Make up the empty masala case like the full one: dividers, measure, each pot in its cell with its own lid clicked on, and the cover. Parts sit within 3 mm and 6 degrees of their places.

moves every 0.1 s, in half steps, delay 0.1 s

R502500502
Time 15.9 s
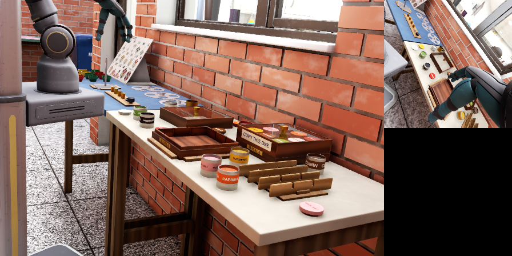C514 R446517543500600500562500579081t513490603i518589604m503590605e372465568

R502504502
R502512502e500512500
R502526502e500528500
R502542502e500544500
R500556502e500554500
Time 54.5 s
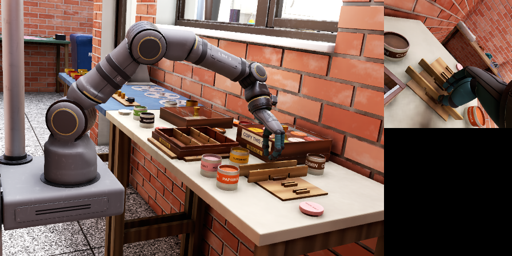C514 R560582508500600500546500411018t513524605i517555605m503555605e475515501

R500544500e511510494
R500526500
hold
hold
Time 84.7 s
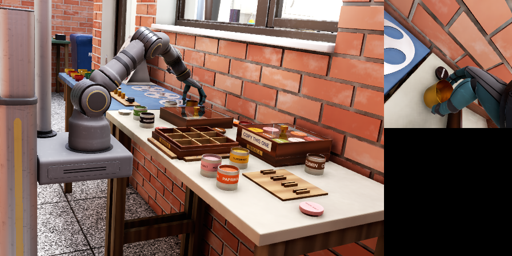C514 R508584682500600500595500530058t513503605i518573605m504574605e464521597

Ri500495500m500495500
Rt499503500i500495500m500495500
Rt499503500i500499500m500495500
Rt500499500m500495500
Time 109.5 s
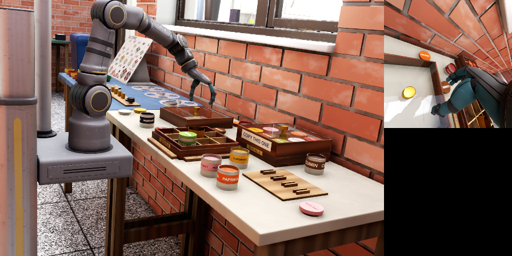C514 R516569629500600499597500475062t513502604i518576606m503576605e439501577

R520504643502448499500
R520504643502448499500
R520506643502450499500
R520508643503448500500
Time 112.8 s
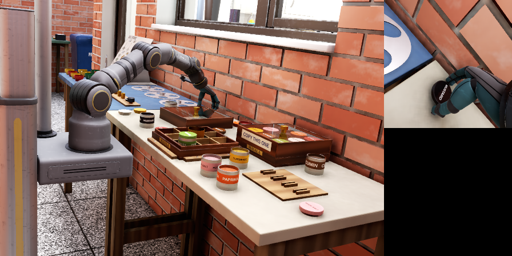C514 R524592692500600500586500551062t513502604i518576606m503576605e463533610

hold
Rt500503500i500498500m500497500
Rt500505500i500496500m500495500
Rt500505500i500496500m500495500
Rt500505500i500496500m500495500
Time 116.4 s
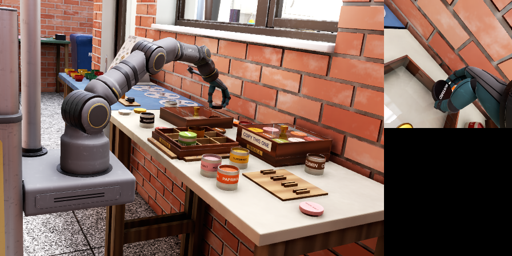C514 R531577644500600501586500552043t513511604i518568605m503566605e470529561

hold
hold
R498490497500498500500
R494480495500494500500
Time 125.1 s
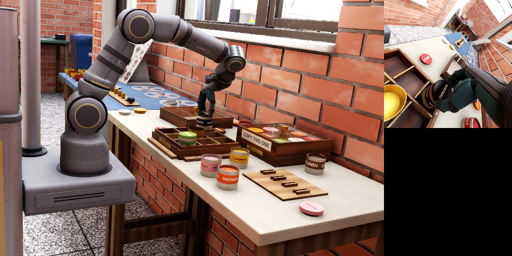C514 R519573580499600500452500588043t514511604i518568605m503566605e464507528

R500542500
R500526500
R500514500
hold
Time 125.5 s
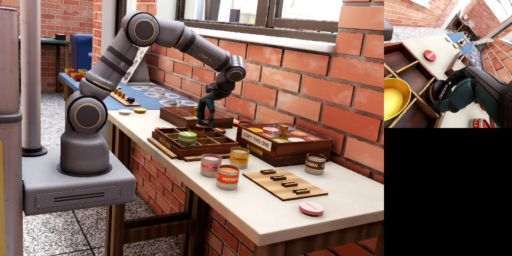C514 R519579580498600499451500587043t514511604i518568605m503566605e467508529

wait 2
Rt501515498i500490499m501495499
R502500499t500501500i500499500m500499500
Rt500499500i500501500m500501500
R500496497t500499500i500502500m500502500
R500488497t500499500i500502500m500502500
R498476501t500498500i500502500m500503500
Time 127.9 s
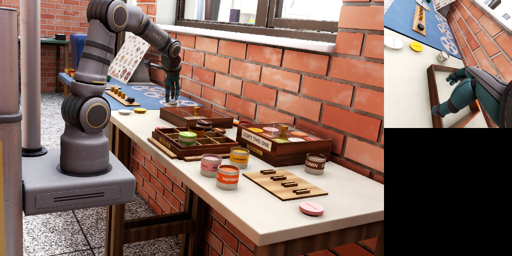C514 R485570623499600499530502595063t513502605i518577605m504576605e445501531

R426502598504554499500
R426504598503554498500
R427508596502554499500
R429512595502554499500
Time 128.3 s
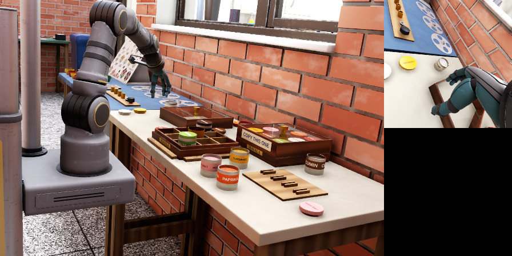C514 R472570640499600500558501581063t513502605i518577605m504576605e443505545

R429518595502554499500
R431526591502552499500
R440538580502546499500
R450546564502538499500
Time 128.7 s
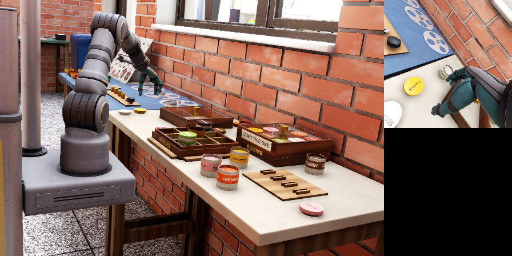C514 R462573654499600499577501564063t513502605i518577605m504576605e440513557

R468546541502524499500
R483536520
R493522508
hold
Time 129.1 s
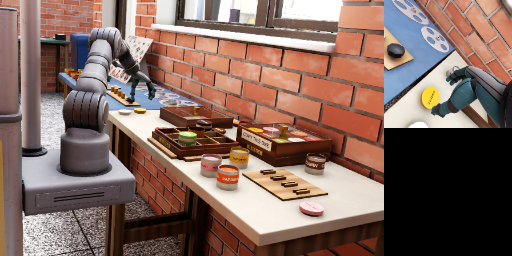C514 R455580662500600500587500550063t513502605i518577605m504576605e436523568

R502504499
hold
R502500499
hold
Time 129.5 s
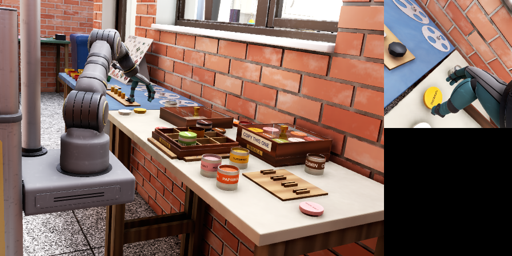C514 R455581662500600500587500550063t513502605i518577605m504576605e435524569

R502510499
R502532496
R502552496
R502560496
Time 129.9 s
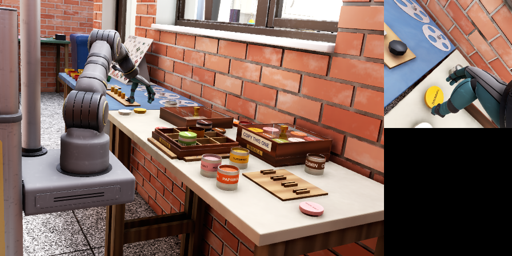C514 R455584662500600500587500550063t513502605i518577605m504576605e435524569

R500550497
R500532497
hold
R502504499
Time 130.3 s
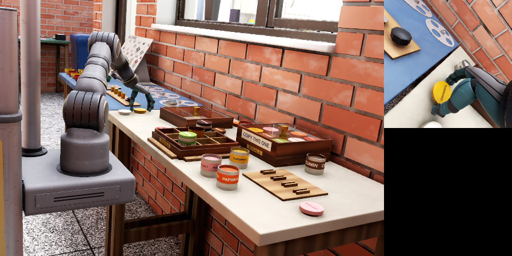C514 R455592662500600500587500550063t513502605i518577605m504576605e435525570

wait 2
Rt500502500i500498500m500497500
Rt500504500i500496500m500495500
Rt500504500i500496500m500495500
Rt500504500i500495500m500495500
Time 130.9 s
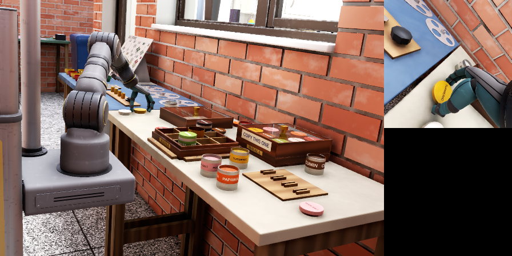C514 R455592662500600500587500550059t513503605i518575605m504574605e435525570

Rt500504500i500495500m500495500
Rt500504500i500495500m500495500
Rt500504500i500495500m500495500
Rt500499500i500498500m500495500
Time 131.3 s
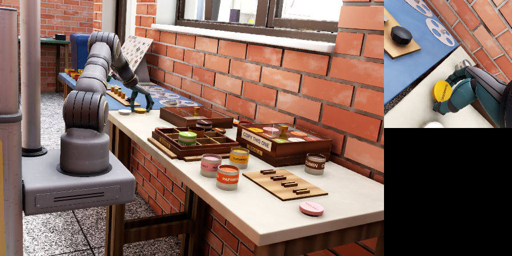C514 R455592662500600500587500550049t513507605i518569605m504568605e435525570

Rt500505500i500497500m500499500
Rt501517498i500491499m500497499
Rt502528495i499485497m500494498
Rt502528495i499483497m500491498
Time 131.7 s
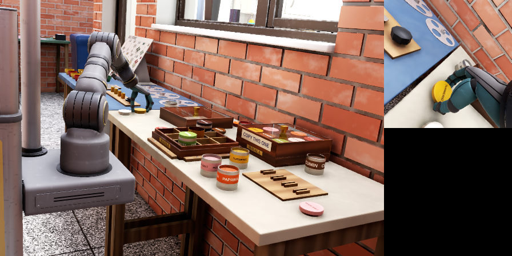C514 R455592662500600500587500550045t513509605i518567605m504566605e435525570

R502496499t502529494i499480496m500488497
R502488499
R502474499
R505450496t502529493i500481496m501490497
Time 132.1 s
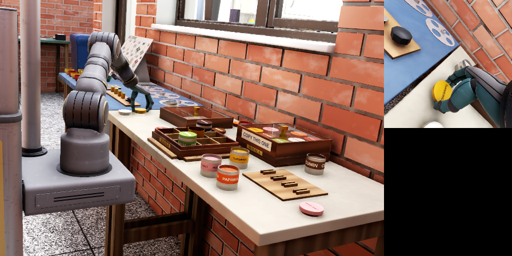C514 R455592662500600500587500550044t513510605i517567605m503565605e435525570

R512428489500498500500
R533414468500496500500
R558414444500492500500
R582424422500492500500
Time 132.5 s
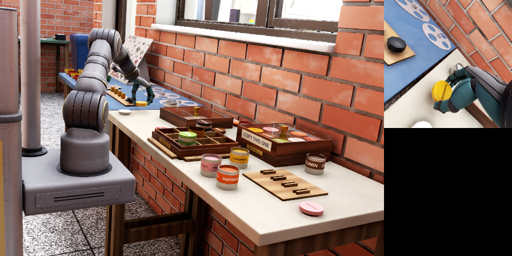C514 R456582661500600500586500551044t513510605i518567605m504565605e436522567

R595440407498490501500
R604456398498490501500
R607466393498490501500
R607474389500490500500
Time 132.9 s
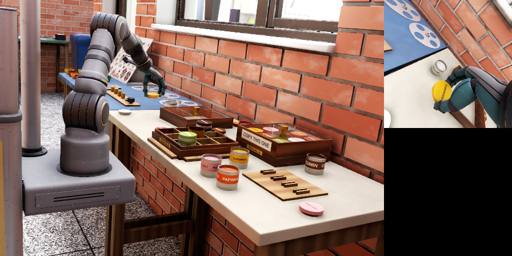C514 R470572648500600500584500555044t513510605i518567605m504565605e441510554

R604480385500490500500
R602486382500490500500
R601488380500490500500
R598492377499490498500
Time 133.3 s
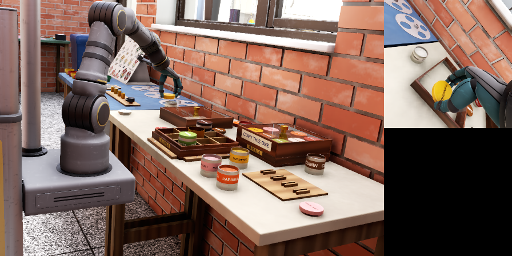C514 R488568628500600501580500560044t513510605i518567605m504565605e443502536

R594494375499490498500
R590496373497490500500
R586496371498490501500
R584498368498490501500
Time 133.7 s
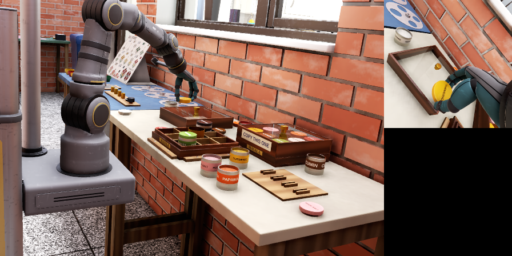C514 R503567608500600500576500565044t513510605i518567605m504565605e442500526

R580498366500490500500
R576500364500490500500
R572500362500490500500
R569502362499490498500
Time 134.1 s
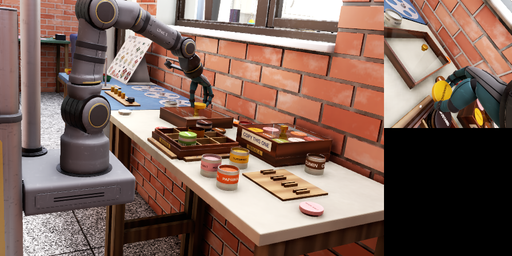C514 R515567587499600500573500569044t513510605i518567605m504565605e440499519

R567502358499490498500
R564502358499490498500
R561502357498490501500
R558504357498488501500
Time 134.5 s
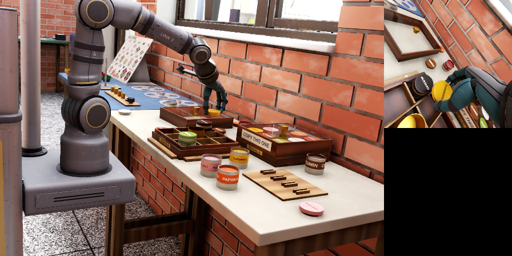C514 R525568568500600500569500572044t513510605i518567605m504565605e440499517

R557506355498488501500
R554508355499488498500
R553510356499490498500
R547512365499490498500
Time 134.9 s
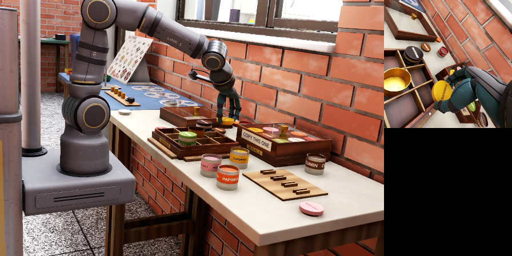C514 R535569542499600500564500577044t513510605i518567605m504565605e446500519

R542516379500492500500
R532522406
R522528436
R514528465
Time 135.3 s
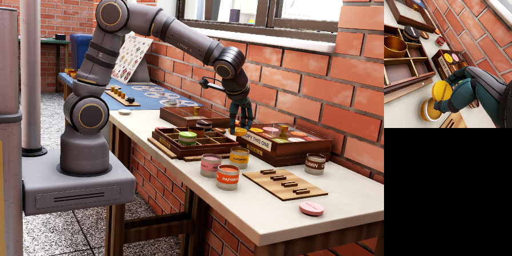C514 R540571525499600500561500579044t513510605i518567605m504565605e454502521

R506522485
R504512495499500498500
hold
hold
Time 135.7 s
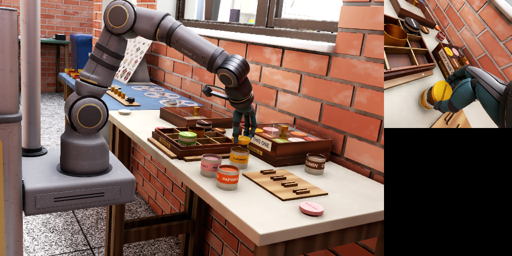C514 R542575521500600500561500579044t513510605i518567605m504565605e458503522

R500500500
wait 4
R501502502
hold
hold
R500500500
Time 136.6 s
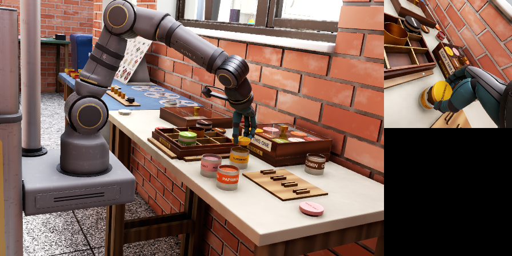C514 R542575521500600500561500579044t513510605i518567605m504565605e458503522

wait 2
R503510500
R503520500
R503530500
R501530502
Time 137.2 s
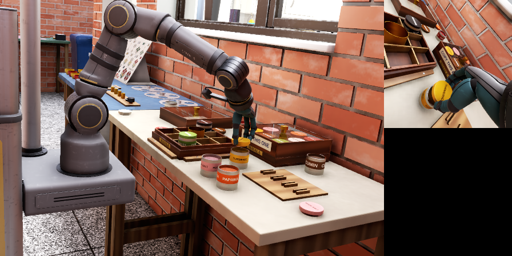C514 R542576521500600500561500579044t513510605i518567605m504565605e459503522

R501526502
R501520502
hold
hold
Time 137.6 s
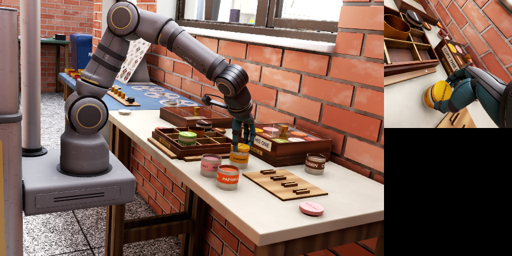C514 R542581521500600500561500579044t513510605i518567605m504565605e460504522

hold
R502508499
R502514499t503529494m500490498
R500518500
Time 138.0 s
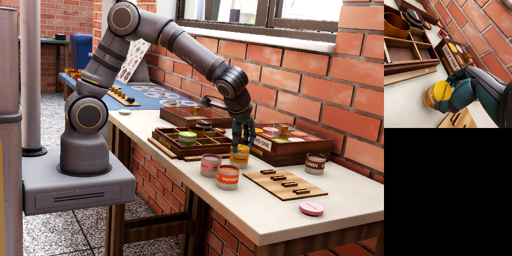C514 R542581521500600500561500579044t513509605i518567605m504565605e461504522

R500520500
hold
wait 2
R500508500
R500498500
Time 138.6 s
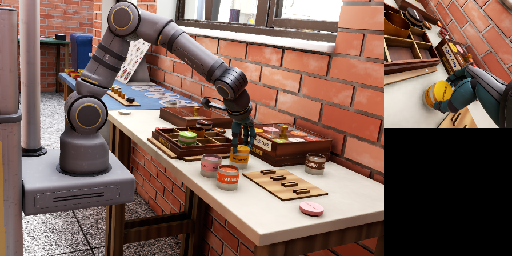C514 R542582521501600500561499579044t513509605i518566605m503565605e461504522

R500490500
R500478500500498503500
R497458502500492500500
R492438509500482500500
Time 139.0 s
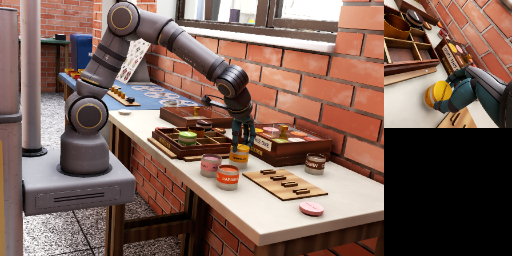C514 R542579521500600500560500580044t513509605i518566605m503565605e460504522

R474424522500470500500
R454420539500462500500
R433428557500456500500
R418444571501454502500
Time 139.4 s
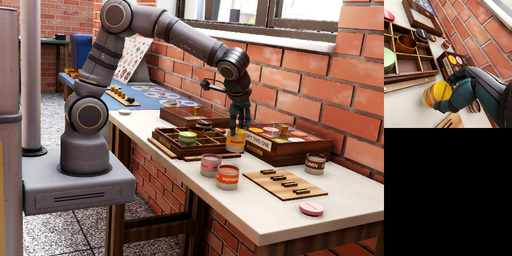C514 R538569525500600500548500588044t513509605i518566605m503565605e456502521

R408462578501452502500
R404474582501450502500
R400486584500450500500
R399492585500450500500t501529493
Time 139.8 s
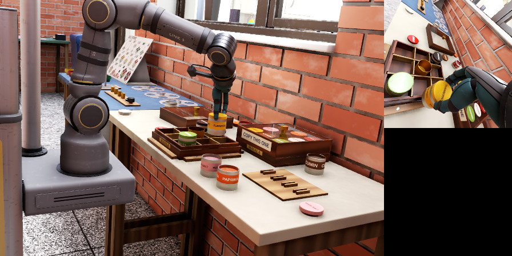C514 R522562539500600500520500598044t513509605i518566605m503565605e443500516

R399498585498450501500
R400500584500450503500
R402504583500452503500
R404508582501452502500
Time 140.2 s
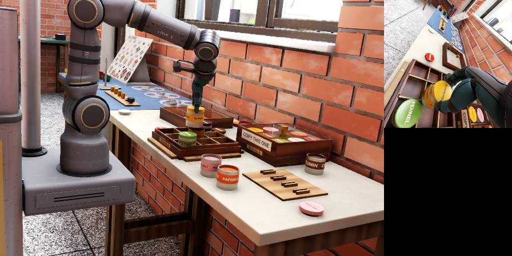C514 R506562552500600500493500600044t512509604i518566605m503565605e435499512

R409514575501456502500
R420520567501462502500
R443528547501474502500
R464532529
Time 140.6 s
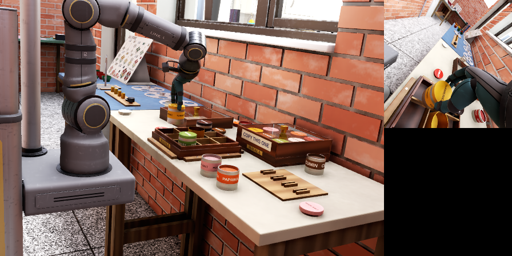C514 R493564562500600500473500596044t512509604i518566605m503565605e433500511

R484530515
R494522505
hold
Rt503529494m500489497
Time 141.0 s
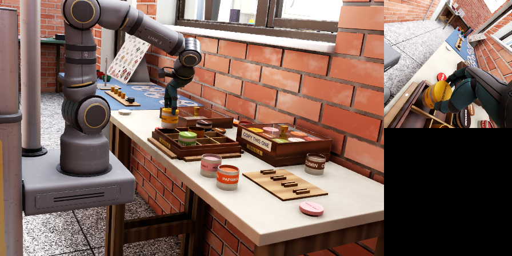C514 R490569565500600500469500595044t512509604i518566605m503565605e433500511

hold
R503500500
hold
hold
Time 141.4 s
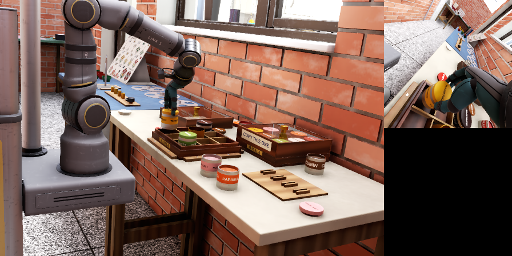C514 R490569565500600500469500595044t512509604i518566605m503565605e433500511

R503518500500502497500
R503538500
R502554499500502497500
R500554500
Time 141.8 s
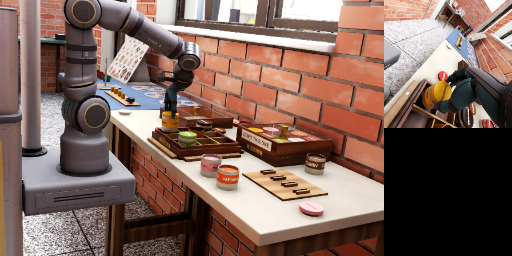C514 R490573565501600500470500595044t512509604i518566605m503565605e433500511

R500542500
R500528500
hold
hold
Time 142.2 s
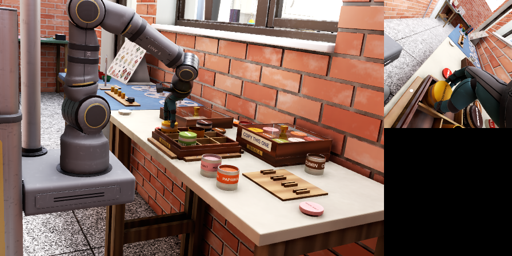C514 R490579565501600500470500596044t512509604i518566605m503565605e435499513

hold
Rt503523496i499486498m500492498
R503500500t501508500i500495500m500497500
Rt500499500i500501500m500501500
R503498500t500499500i500501500m500501500
R502488499t500499500i500502500m500502500
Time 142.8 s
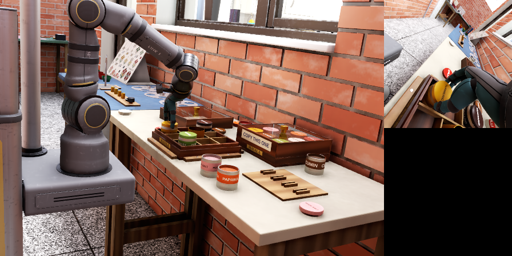C514 R490579565501600501470500596046t513508605i518567606m503566606e435499513

R500476500500502500500t500498500i500502500m500502500
R499458506500508500500t500495500i500505500m500506500
R496448518500514500500t500494500i500508500m500509500
R489452543501526502500t500496500e477504475
